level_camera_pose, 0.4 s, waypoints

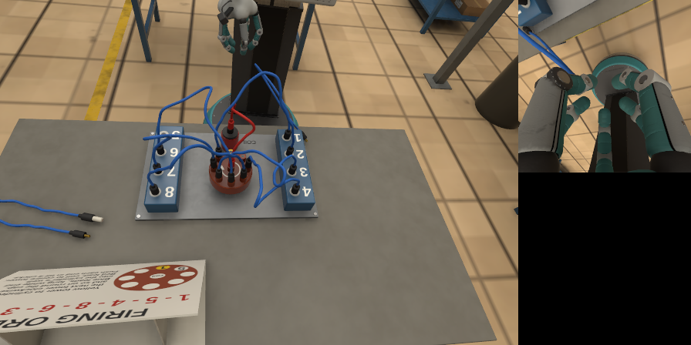R 4 503 762, 13 99 -7, -30 11 95, 41, tips 0 -28 147, 27 -8 147, 17 23 146, -17 23 147, -27 -9 147. Base. Camera 1537, 10 84 54, 99 -12 0
R501626440513599493470511595041t500500500i500500500m500500500r500500500l500500500 B500500500

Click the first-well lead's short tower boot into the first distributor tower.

R512616438503600492423508564041
